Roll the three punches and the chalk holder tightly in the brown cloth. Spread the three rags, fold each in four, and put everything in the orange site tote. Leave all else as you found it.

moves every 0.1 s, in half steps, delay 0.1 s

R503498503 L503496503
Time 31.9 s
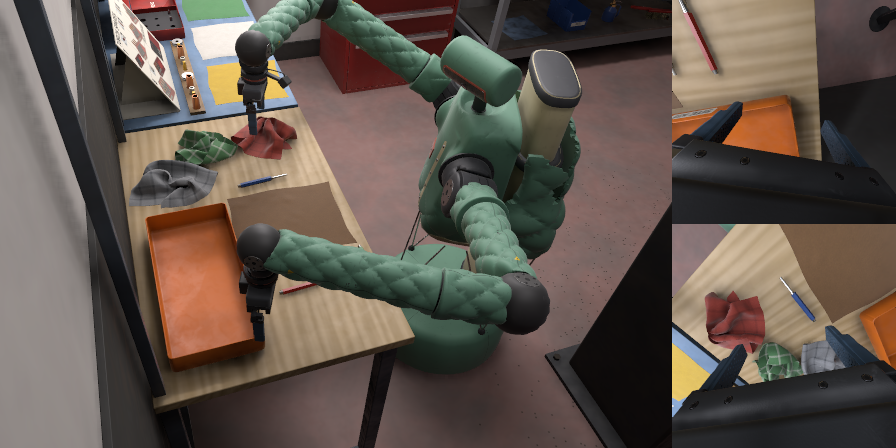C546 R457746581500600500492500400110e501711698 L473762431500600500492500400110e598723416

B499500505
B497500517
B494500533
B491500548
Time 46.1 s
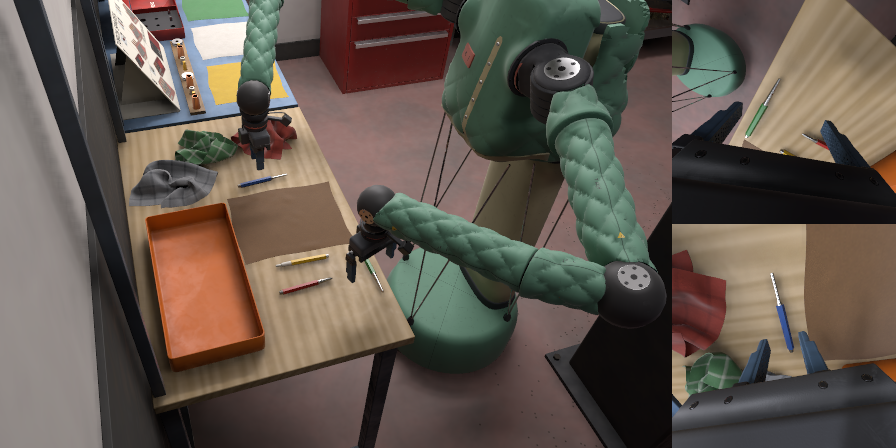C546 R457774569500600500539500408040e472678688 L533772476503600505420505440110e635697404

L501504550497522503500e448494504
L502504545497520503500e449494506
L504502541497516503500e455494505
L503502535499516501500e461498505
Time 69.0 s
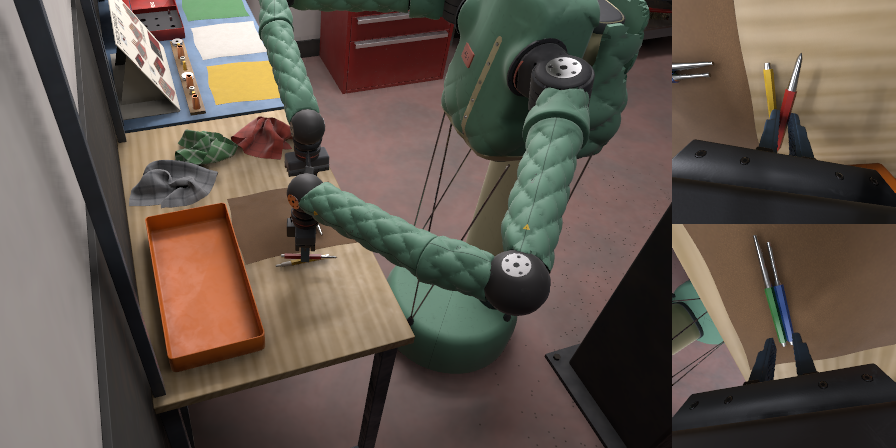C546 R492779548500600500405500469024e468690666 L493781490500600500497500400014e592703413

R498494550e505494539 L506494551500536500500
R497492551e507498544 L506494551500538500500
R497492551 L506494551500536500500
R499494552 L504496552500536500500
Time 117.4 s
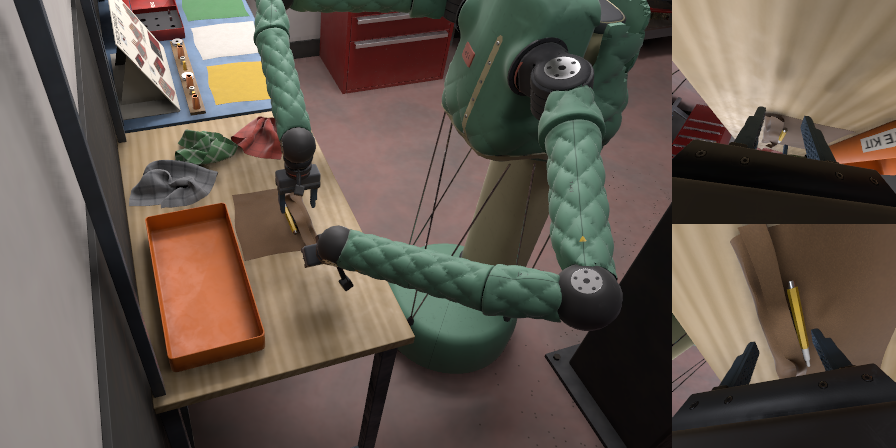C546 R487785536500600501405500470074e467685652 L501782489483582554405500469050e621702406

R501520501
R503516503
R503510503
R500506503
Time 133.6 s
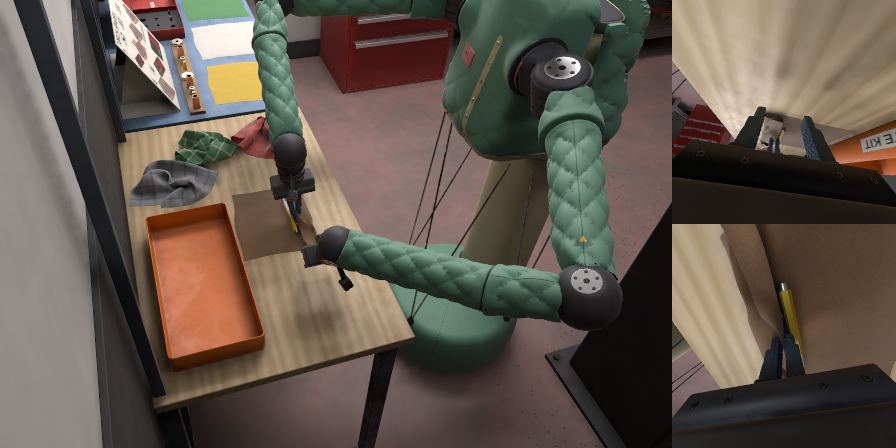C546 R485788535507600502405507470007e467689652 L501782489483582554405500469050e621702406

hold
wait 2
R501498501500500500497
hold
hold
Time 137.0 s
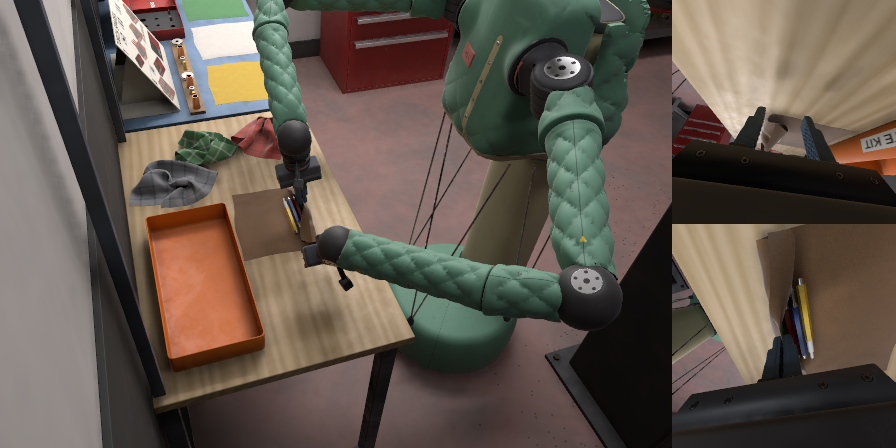C546 R489778537510599503405511470002e467684654 L501782489483582554405500469050e621702406

hold
R500496503
R500494503499500499500
R503490503500500497500
R503486503501500496500
R503484503503500494500
R502484504501500493500
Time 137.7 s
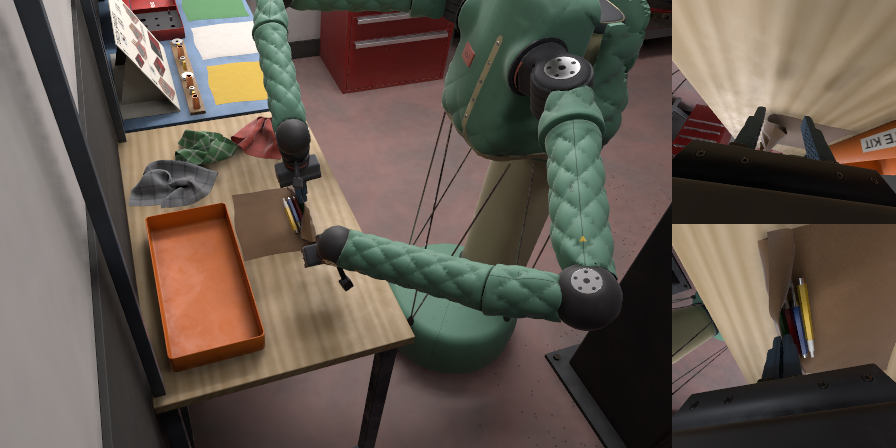C546 R490777537512599503405512470002e467684655 L501782489483582554405500469050e621702406

R503482503501500493500
R503482503503500494500
R501484501503500494500
R500484503503500494500
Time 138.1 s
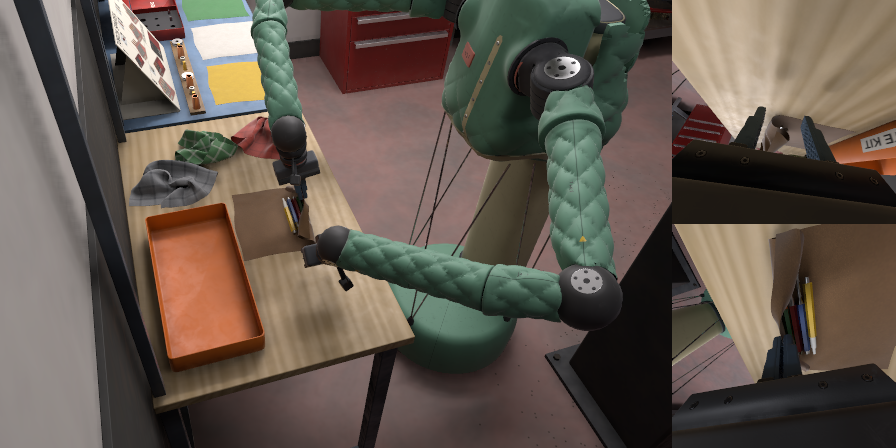C546 R490774537517599505406517470002e467684655 L501782489483582554405500469050e621702406

R500488503501500496500
R503492503
R503494503
hold
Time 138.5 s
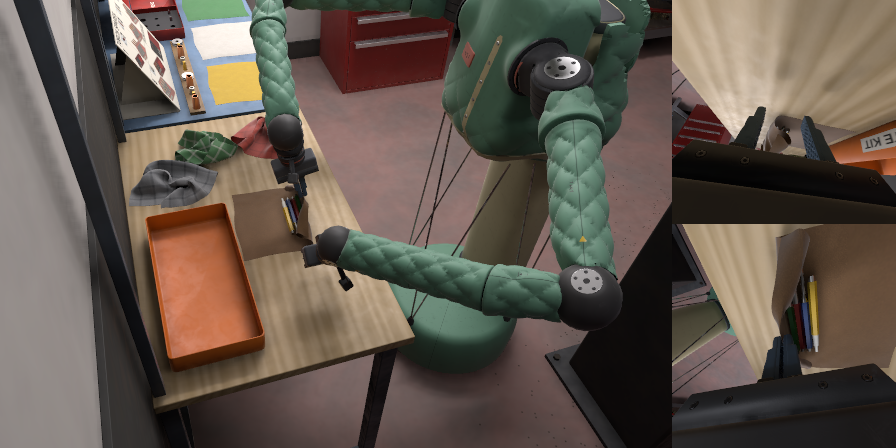C546 R490772537520598506407520470002e467684655 L501782489483582554405500469050e621702406

hold
hold
hold
hold
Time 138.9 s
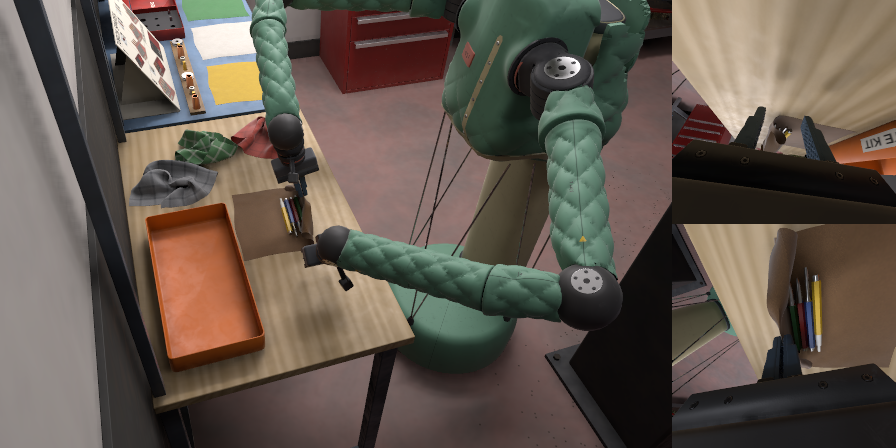C546 R490772537519598506407520470002e467684655 L501782489483582554405500469050e621702406

hold
hold
hold
hold
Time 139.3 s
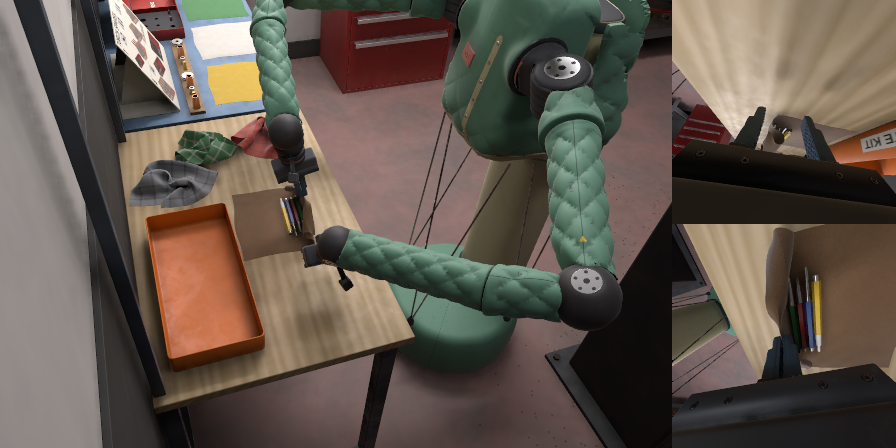C546 R490772537519598506407520470002e467684655 L501782489483582554405500469050e621702406

hold
hold
hold
hold
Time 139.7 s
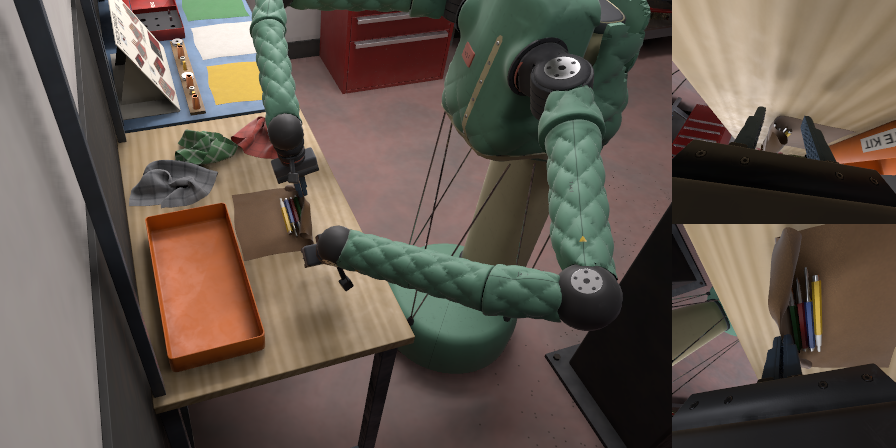C546 R490772537519598506407520470002e467684655 L501782489483582554405500469050e621702406

hold
hold
L496496504500500500460
L488498508503500500460
L474500514504500498460
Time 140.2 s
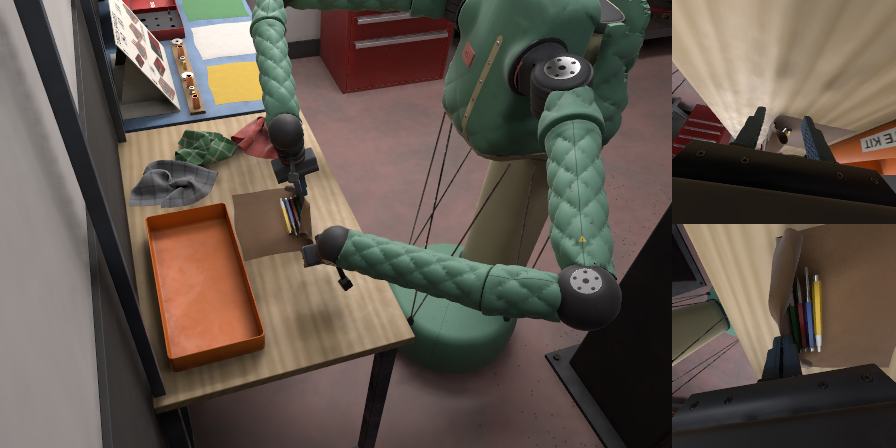C546 R490772537519598506407520470002e467684655 L501782489483582555405500469050e620702406

L461500519507500498460
L452498521508500497473
L449500524508500497500
L450500525507500498500
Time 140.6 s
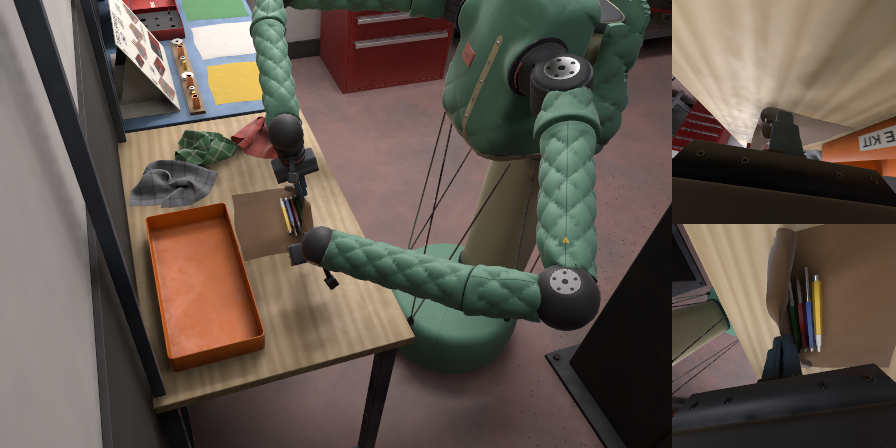C546 R490772537519598506407520470002e467684655 L492782493485579559405504470000e613705407

L455500527507500498500
L463500532507500498500e446516518
L471500541
L477500549503498500500
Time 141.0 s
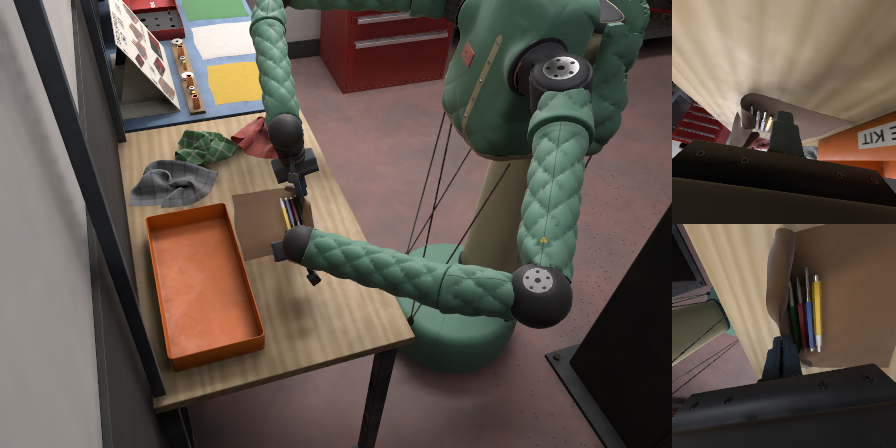C546 R490772537519598506407520470002e467684655 L483783498486576563405507470000e603708411

L485502556
L486502555501500499500
L487500556501500499500
L486500555503500500500e450514523
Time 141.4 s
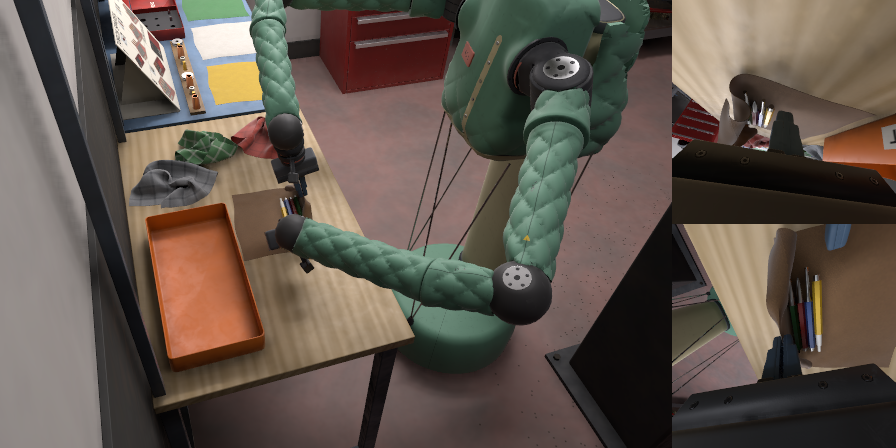C546 R490772537519598506407520470002e467684655 L479784509486575564405509470000e595711414

L487500556503500500500
L485502556
L485502556501500499500
L489506552
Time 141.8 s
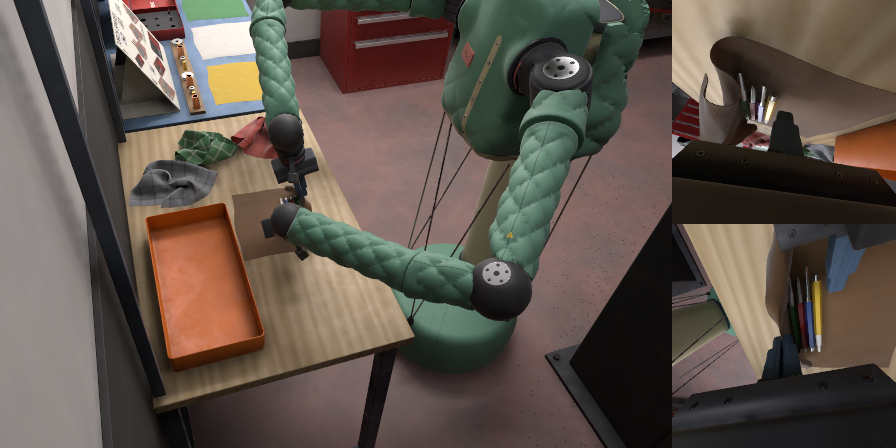C546 R490772537519598506407520470002e467684655 L476785520487575565405510470000e587713417

L493510547e464518522
L496512534e470514519
L498508523e480514514
Le486510509
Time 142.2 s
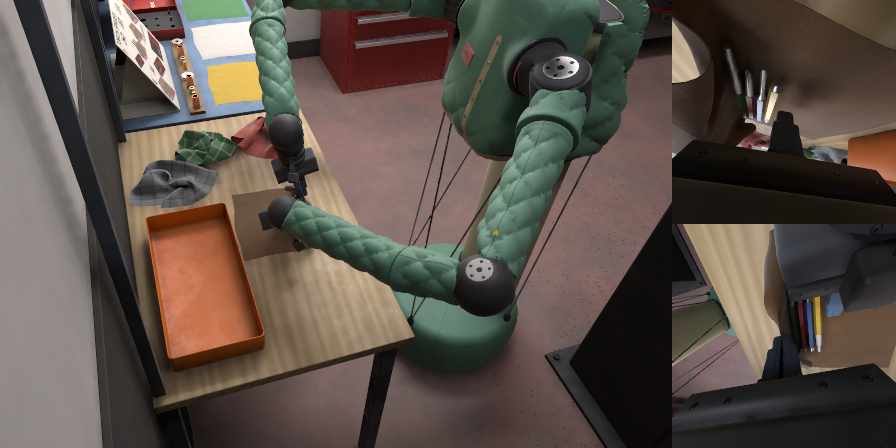C546 R490772537519598506407520470002e467684655 L474787528487574566405510470000e581715421

hold
hold
hold
hold
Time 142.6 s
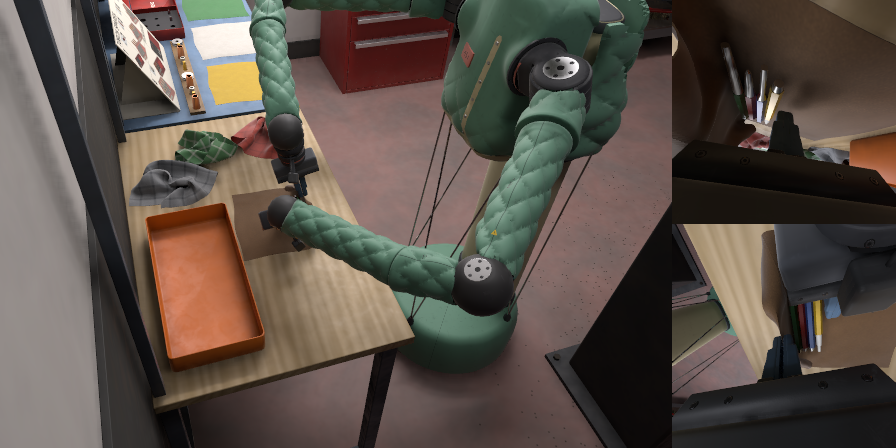C546 R490772537519598506407520470002e467684655 L474788529487574566405510470000e580715421

hold
hold
hold
hold
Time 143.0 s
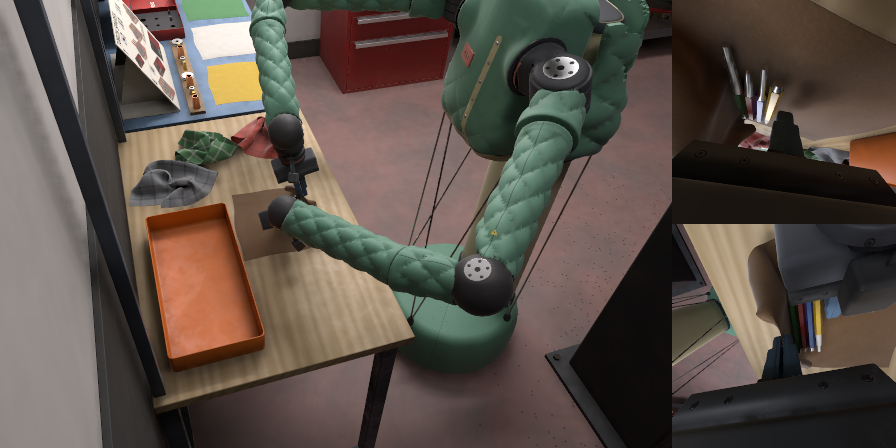C546 R490772537519598506407520470002e467684655 L474788529487574566405510470000e580715421

hold
L500498503
L500502503
L501504501501500499500
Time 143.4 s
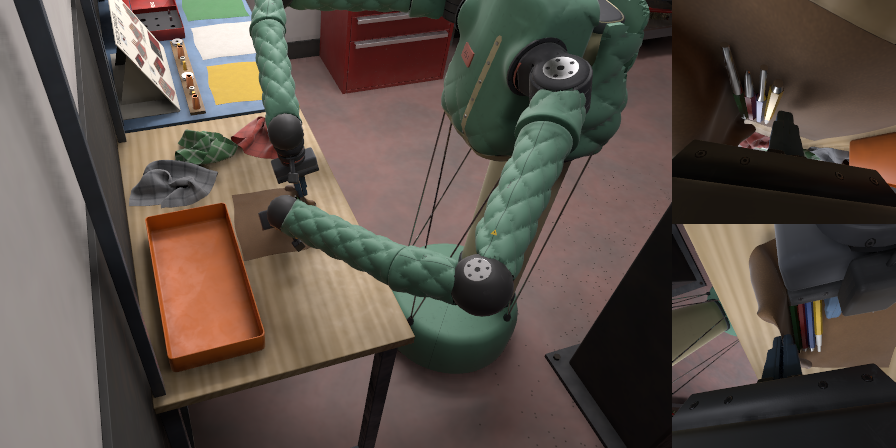C546 R490772537519598506407520470002e467684655 L474788529487574566405510470000e580715421

L501502501
L501502501
L500502503
L501504501
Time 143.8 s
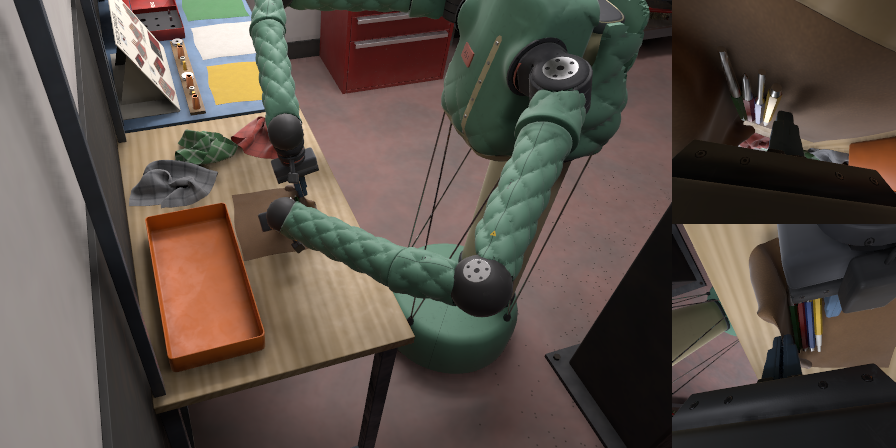C546 R490772537519598506407520470002e467684655 L474789529488574566405511470000e580716421

L501502501
L503496503
hold
L500498503
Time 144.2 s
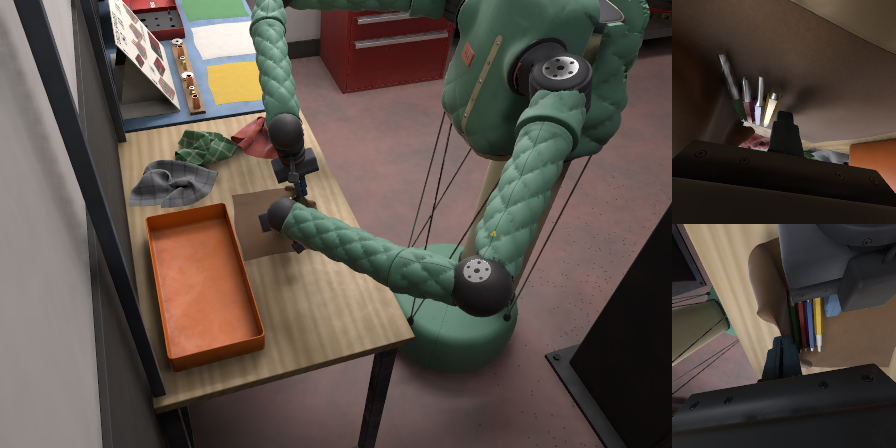C546 R490772537519598506407520470002e467684655 L474789529488574566405511470000e580716421

hold
hold
hold
hold
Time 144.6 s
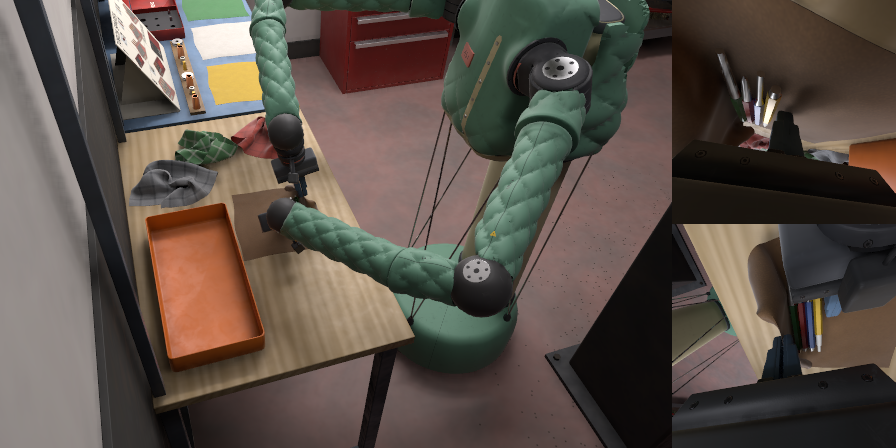C546 R490772537519598506407520470002e467684655 L474790529488574566405511470000e580716421

hold
hold
L503498503500500500513
L504498504
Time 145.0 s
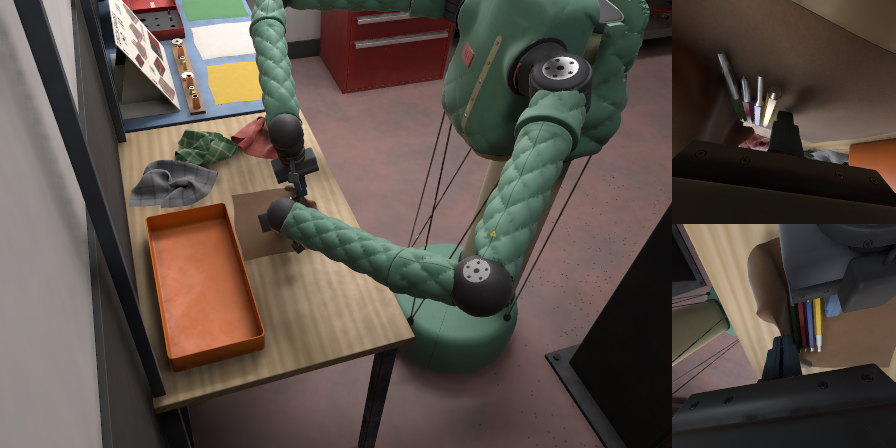C546 R490772537519598506407520470002e467684655 L474790529488574566405511470000e580716421

L507498504
L509500505
L509500505500498500500
L507500504
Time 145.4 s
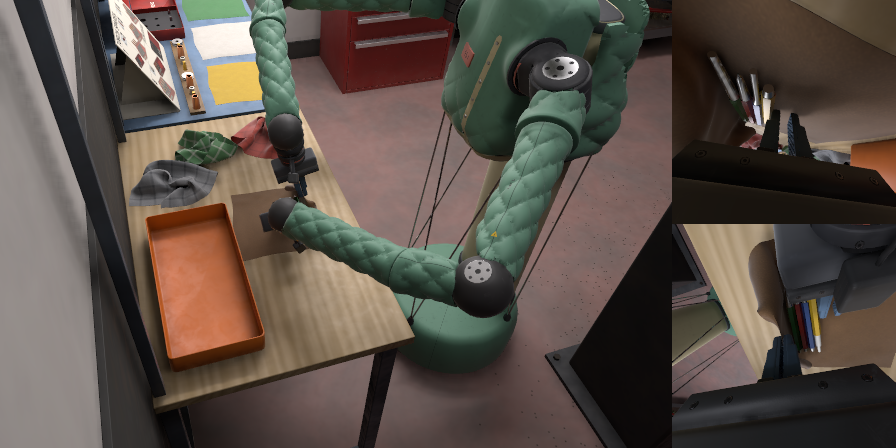C546 R490772537519598506407520470002e467684655 L475789529487574566405511470012e581716421

L507500504500500500500
L504500504
hold
hold
hold
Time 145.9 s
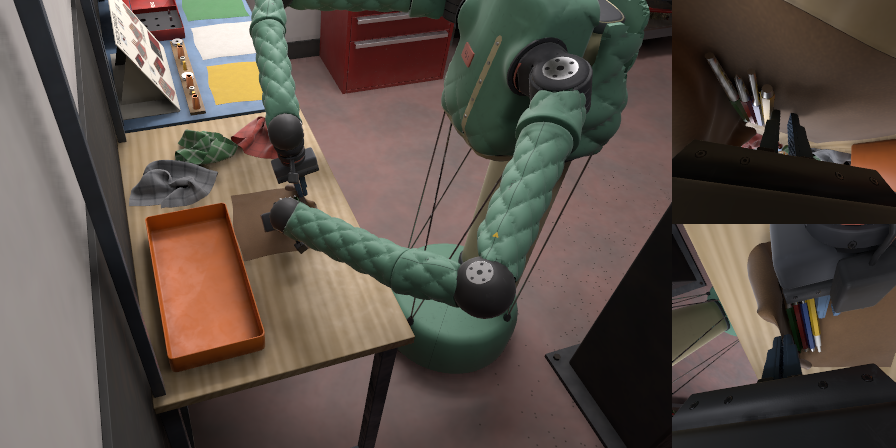C546 R490772537519598506407520470002e467684655 L475789529486573567405510469012e582717421

hold
L504500504499500499512
L506500505
L509500505
L509500505
L509500505
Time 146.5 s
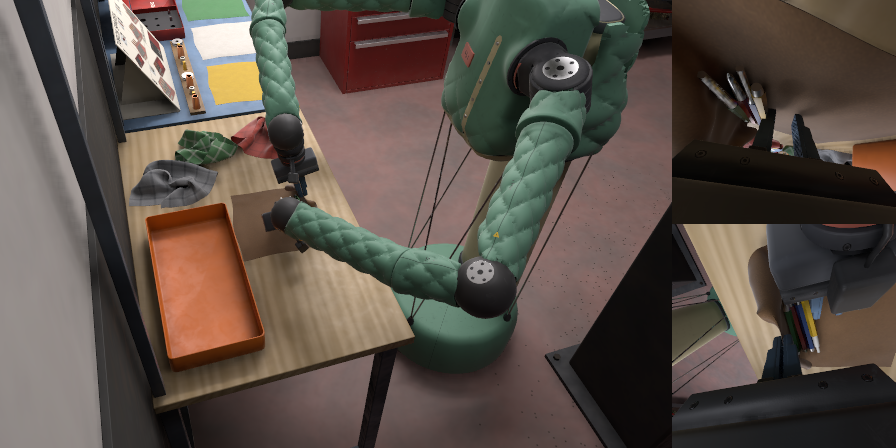C546 R490772537519598506407520470002e467684655 L476789530486574566405510469024e582716421

hold
hold
hold
hold
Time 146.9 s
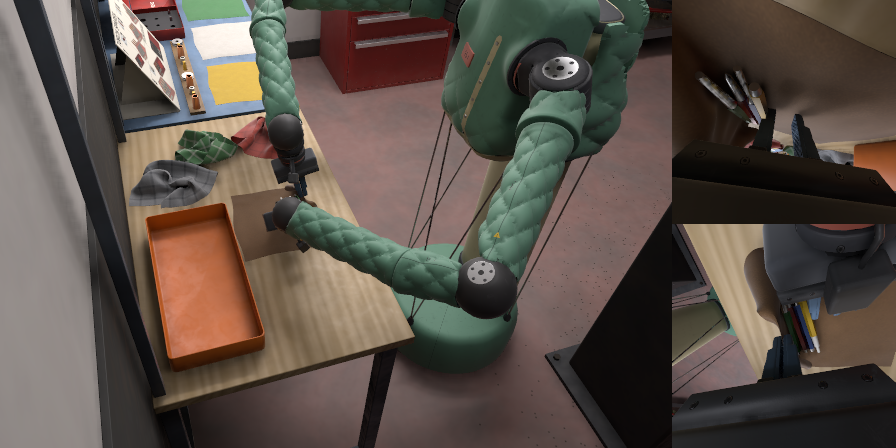C546 R490772537519598506407520470002e467684655 L476789530486574566405510469024e582716420

hold
hold
hold
hold
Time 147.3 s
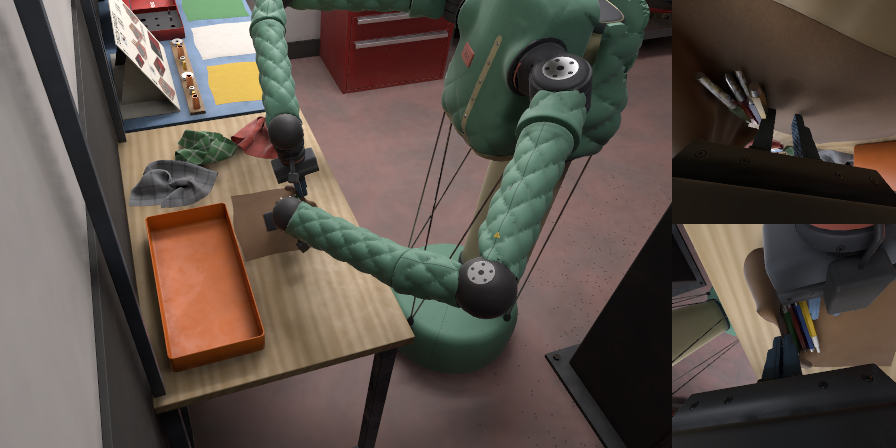C546 R490772537519598506407520470002e467684655 L476789530486574566405510469024e582716420

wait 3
R500496503
R497496500499500499500
R494496497497500497500
R491496498497502497500
R490496496494502497500
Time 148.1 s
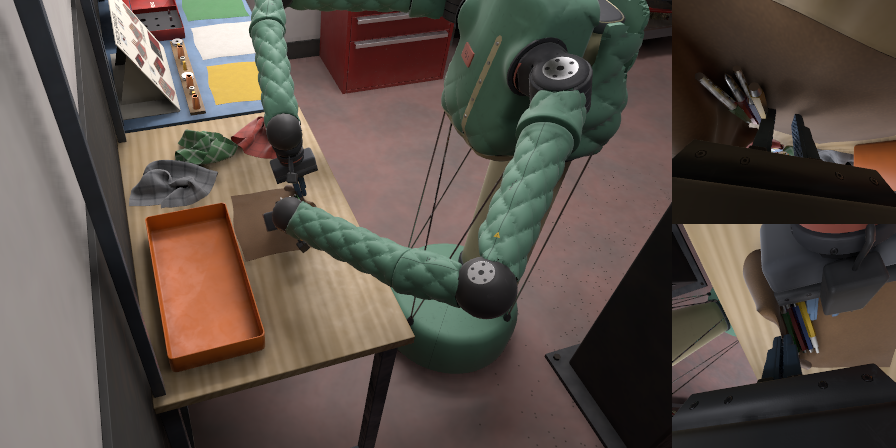C546 R489772536520598505407521470002e467684655 L476789530486574566405510469023e582716420

R490496496494502497500
R490496496496500496500
R488494495496500496500
R488494495496502496500
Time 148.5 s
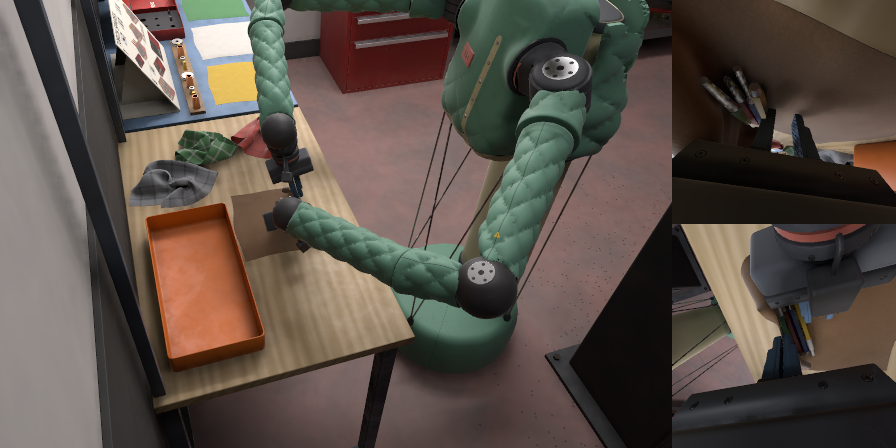C546 R487772535523597502407522470002e467686656 L476789530486574566405510469024e582716420

R488494495494502497500
R490496496
R490496496497500497500
R491496498497500497500
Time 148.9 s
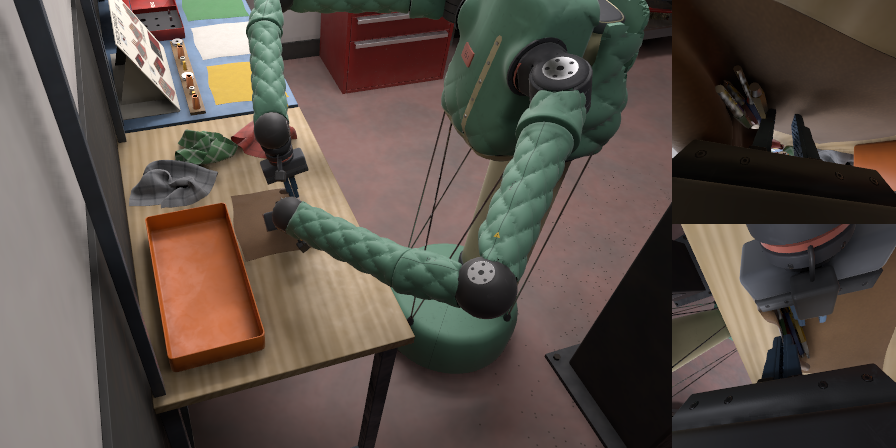C546 R484772534525597499407523470002e467687657 L476789530486574566405510469023e582716420

hold
hold
R501496501
hold
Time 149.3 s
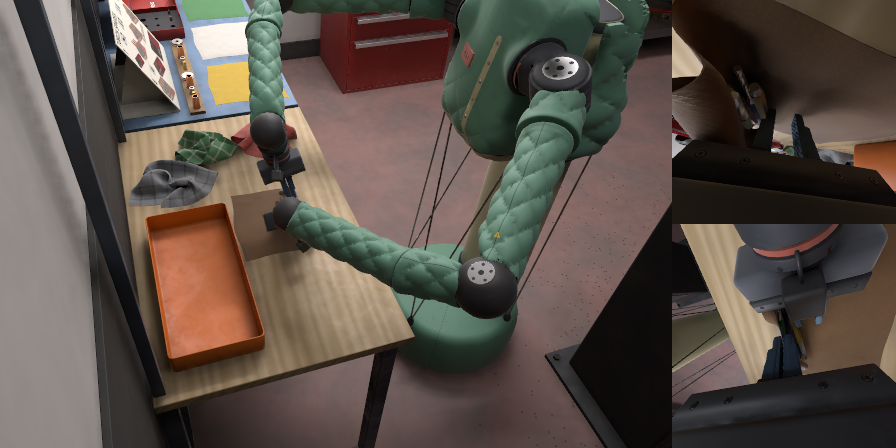C546 R483771533526597498408524470002e467688658 L476789530486574566405510469023e582716420

hold
hold
hold
hold
R500498503499502499500
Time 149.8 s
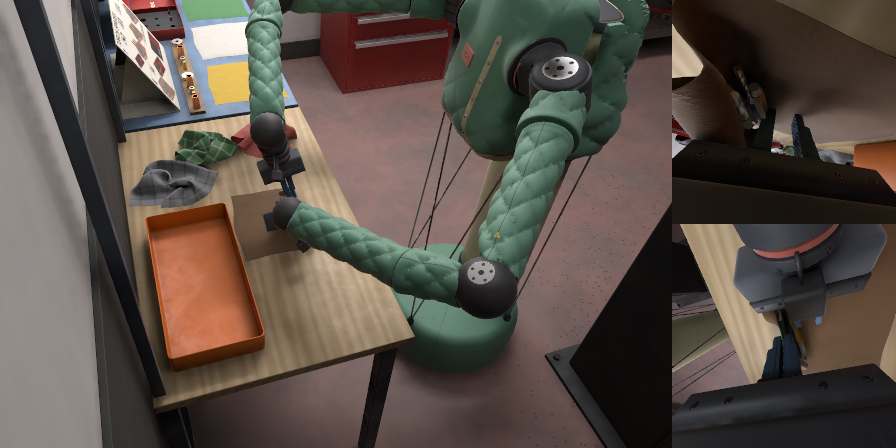C546 R483771533526597498408524470002e467688657 L476789530486574566405510469023e582716420

R499498501
R494500500498500496500
R493500499498500493500
R490502499500502492500
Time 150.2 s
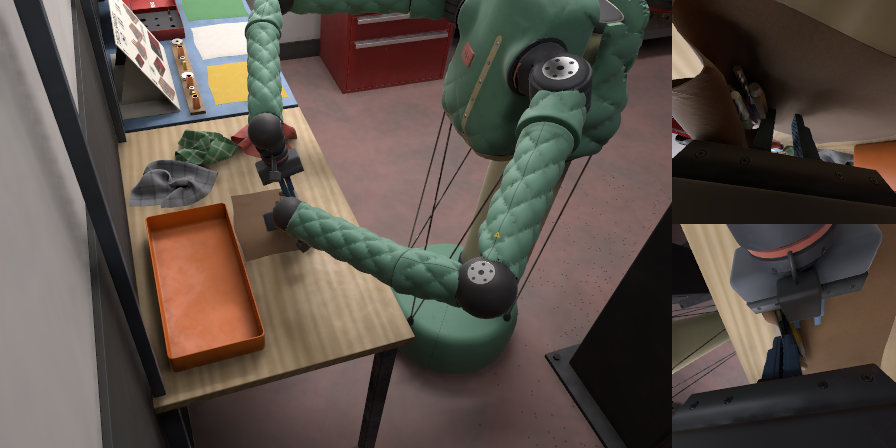C546 R482772533528596497408526470002e468689658 L476789530486574566405510469024e582716420

R490502499500502492500
R490502499500502492500
R490502499498500493500
R492502500498500493500
